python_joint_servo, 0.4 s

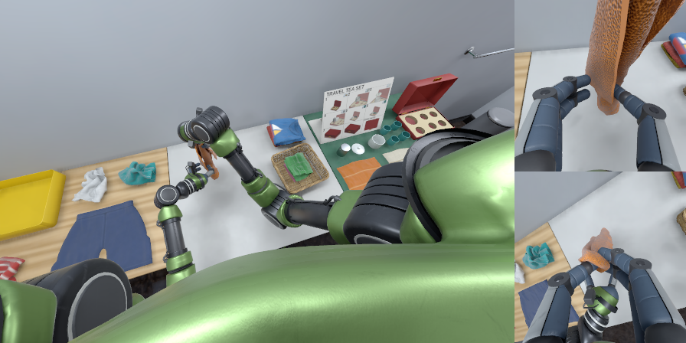R joints -35 19 120 12 -88 144, 526 84 1130, 38 0 -93, -34 -93 -14, 0, tips 0 -6 145, 12 5 146, -12 8 147. L joints 3 -16 117 58 -72 46, 514 123 966, 79 -21 -57, -25 -97 0, 27, tips 0 22 146, 12 -22 147, -12 -22 147. Torso joints 697. Base. Camera 92 -16 1682, 42 -12 -90, -27 -96 0
right.servo_j([-0.614, 0.326, 2.091, 0.202, -1.530, 2.512])
right.gripper.move(0.000)
right.move_thumb(0.000, -0.006, 0.145)
right.move_index(0.012, 0.005, 0.146)
right.move_middle(-0.012, 0.008, 0.147)
left.servo_j([0.058, -0.287, 2.042, 1.012, -1.250, 0.810])
left.gripper.move(0.027)
left.move_thumb(0.000, 0.022, 0.146)
left.move_index(0.012, -0.022, 0.147)
left.move_middle(-0.012, -0.022, 0.147)
torso.move(0.697)
base.move(0.000, 0.000, 0.000)

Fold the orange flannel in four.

right.servo_j([-0.614, 0.326, 2.091, 0.202, -1.529, 2.513])
right.move_thumb(0.000, 0.022, 0.127)
right.move_index(0.012, -0.016, 0.134)
right.move_middle(-0.012, -0.016, 0.135)
left.servo_j([0.041, -0.287, 2.041, 1.007, -1.235, 0.817])
left.gripper.move(0.011)
left.move_thumb(0.000, 0.013, 0.146)
left.move_index(0.012, -0.014, 0.147)
left.move_middle(-0.012, -0.014, 0.147)
